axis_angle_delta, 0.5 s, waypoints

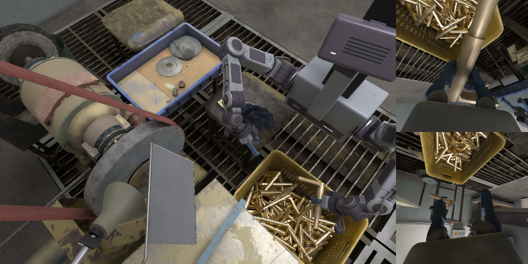R 343 -94 614, -21 62 -75, -77 -58 -27, 66. L 329 223 551, -4 -38 -92, 55 -78 30, 19. Base. Camera 772 67 1545, -29 -36 -89, -72 69 -5

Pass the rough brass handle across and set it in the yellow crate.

right position: 0.0 0.0 -0.8
left position: 0.1 0.0 -0.7; rotation: -1.00 0.01 0.02 0.2; gripper: 0.0
base: 0.0 0.0 0.0
